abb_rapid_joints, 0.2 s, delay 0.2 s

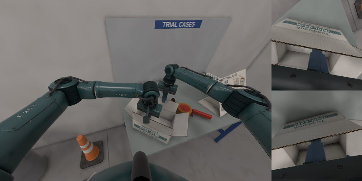R joints 79 25 -79 62 86 -95 -117, 558 -165 185, -14 6 -99, -44 -90 1, 0. L joints 83 9 -92 95 -105 84 -118, 421 -55 186, 13 -6 -99, 44 90 0, 0. Torso joints 449. Base. Camera 115 4 609, 79 3 -62, 4 -100 0
T_ROB_R: MoveAbsJ [78.8,24.5,-79.0,62.2,85.6,-95.3,-116.8], vmax, fine, tool0;
T_ROB_R: g_MoveTo 0.0;
T_ROB_L: MoveAbsJ [83.2,8.7,-92.1,95.5,-104.6,83.6,-118.3], vmax, fine, tool0;
T_ROB_L: g_MoveTo 0.0;
Set_torso [448.6];
Set_base [0.0,0.0,0.0];

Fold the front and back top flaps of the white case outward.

T_ROB_R: MoveAbsJ [79.1,17.8,-79.2,43.1,83.8,-93.3,-129.2], vmax, fine, tool0;
T_ROB_L: MoveAbsJ [81.3,12.7,-94.3,105.7,-107.2,83.3,-111.5], vmax, fine, tool0;
T_ROB_L: g_MoveTo 0.2;
Set_base [-0.1,0.2,0.0];
